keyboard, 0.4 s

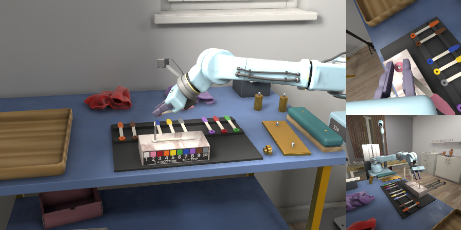R -31 404 949, -74 66 14, 18 -1 98, 19. Camera 547, 0 41 91, 100 -1 0

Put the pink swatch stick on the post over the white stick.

> d10 r1 s17 e15 x6
